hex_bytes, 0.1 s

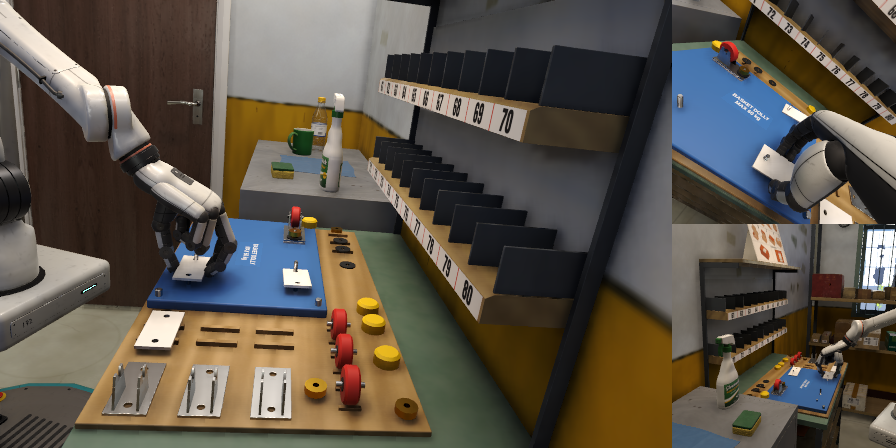R -223 370 805, 1 100 -1, 100 -1 10, 44, tips 21 36 177, 33 101 178, 9 101 178, -14 61 79, -31 60 72. Base. Camera 423, 4 31 95, 99 -12 0

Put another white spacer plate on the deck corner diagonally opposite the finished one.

7FB800811800800800C8E800800800800800800800800800800800800800800800800800800
